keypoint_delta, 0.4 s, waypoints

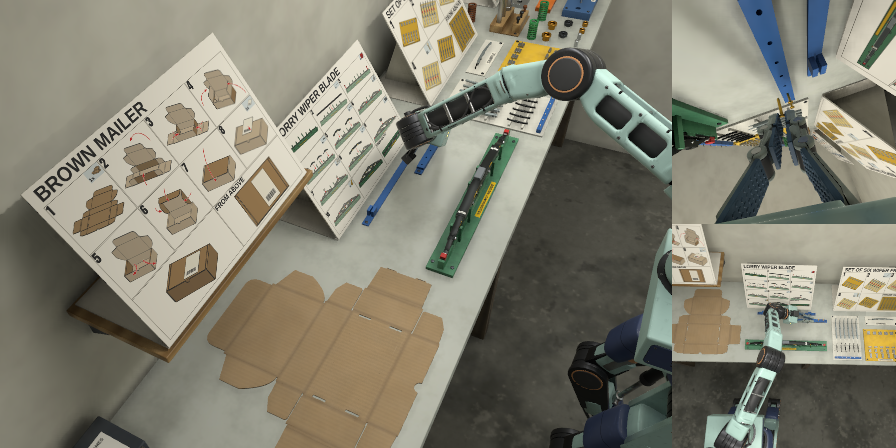R 209 1001 1260, 33 57 75, -88 -9 46, 7. Base. Camera 1926, -5 73 68, 100 7 0

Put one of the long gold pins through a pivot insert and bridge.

R522413444477551455498544459 B501500500
